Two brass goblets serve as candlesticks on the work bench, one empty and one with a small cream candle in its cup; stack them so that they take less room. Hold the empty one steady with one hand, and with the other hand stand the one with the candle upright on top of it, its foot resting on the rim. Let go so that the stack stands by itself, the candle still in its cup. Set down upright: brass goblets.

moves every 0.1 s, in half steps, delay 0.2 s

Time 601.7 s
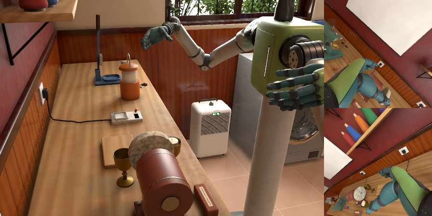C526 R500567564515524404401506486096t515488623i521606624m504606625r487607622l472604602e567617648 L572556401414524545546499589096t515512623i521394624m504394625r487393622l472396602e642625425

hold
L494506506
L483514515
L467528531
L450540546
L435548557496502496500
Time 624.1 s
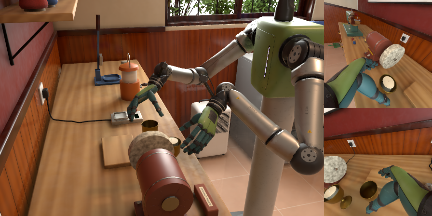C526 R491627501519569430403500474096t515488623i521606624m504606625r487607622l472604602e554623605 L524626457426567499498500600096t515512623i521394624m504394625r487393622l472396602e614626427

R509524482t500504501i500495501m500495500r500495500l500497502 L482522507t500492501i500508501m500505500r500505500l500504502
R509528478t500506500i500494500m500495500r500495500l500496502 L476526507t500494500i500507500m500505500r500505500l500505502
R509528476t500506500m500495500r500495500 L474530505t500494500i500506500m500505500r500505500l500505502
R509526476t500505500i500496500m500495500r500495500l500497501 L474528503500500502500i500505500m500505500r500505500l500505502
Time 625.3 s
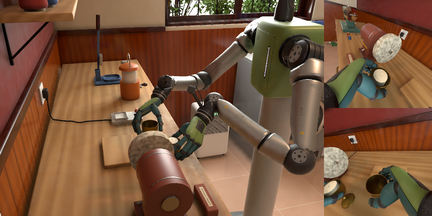C526 R494637492518569430403500474065t515507624i521586625m504588625r488588622l473585610e558627599 L515637459426567499498500600060t515491624i521419625m504412625r487412622l473418611e611629431

Rt500504500i500495500m500495500r500495500l500496500 Lm500505500r500505500
Rt500499500i500495500m500495500r500495500l500496500 Lm500505500r500505500
Rt500499500i500495500m499500500r500495500l500497500 Li501500500m500505500r500505500
Rt500504500i500499500m500499500r500495500 Lt500498500i501501500m500501500r500505500
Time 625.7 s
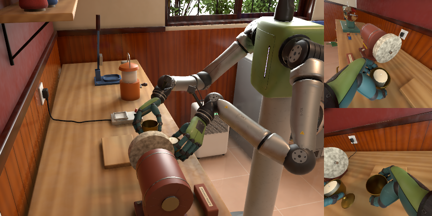C526 R494637492518569430403500474056t515511624i521581625m504583625r488582622l473581610e558627599 L515637459426567499498500600059t515492624i520418625m504418625r487419622l472410609e611629431

Rt500511500i500498500r500497500 Lt500492500i500503500m500501500r500503500
Rt501517498i500495499m500496499 Lt500486500i500506500m500502500
Ri500493499 Lt501484499i500507500m500504499
Rt501515498i500491499m500493499r500498500l500498500 Lm500505499
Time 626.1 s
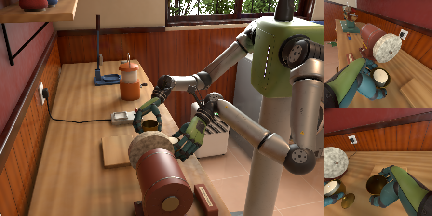C526 R494637492518569430403500474054t515512624i521580626m504583626r488576622l473578610e558627599 L515637459426567499499500600056t515491624i521419625m504419626r488424622l472410609e611629431

Rt500513499i500490499 Li500509499m500507499r500502500
L498490500500504500500
Rt500514499r500498500 L498478500500508500500m500506499
L498456504500514500500
